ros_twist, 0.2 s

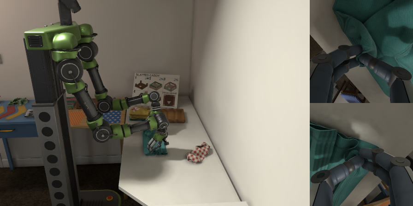R 475 -58 26, -48 0 -88, -71 -60 38, 0, tips 0 -4 140, 12 5 144, -12 7 144. L 467 164 62, -42 0 -91, 75 -57 -35, 0, tips 0 5 141, 12 -7 145, -12 -8 145. Base. Camera 427 -1431 914, 5 92 -38, 100 -5 0

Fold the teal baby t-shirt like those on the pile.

right_twist: {linear: {x: 0.005, y: 0.003, z: 0.000}, angular: {x: 0.00, y: 0.00, z: 0.00}}
right_gripper: {position: 0.000}
right_thumb: {thumb_x: 0.000, thumb_y: 0.000, thumb_z: 0.000}
right_index: {index_x: 0.000, index_y: 0.000, index_z: 0.000}
right_middle: {middle_x: 0.000, middle_y: 0.000, middle_z: 0.000}
left_twist: {linear: {x: 0.037, y: 0.001, z: -0.039}, angular: {x: 0.00, y: 0.11, z: 0.01}}
left_gripper: {position: 0.000}
left_thumb: {thumb_x: 0.000, thumb_y: 0.000, thumb_z: 0.000}
left_index: {index_x: 0.000, index_y: 0.000, index_z: 0.000}
left_middle: {middle_x: 0.000, middle_y: 0.000, middle_z: 0.000}
cmd_vel: {linear: {x: 0.000, y: 0.000}, angular: {z: 0.00}}
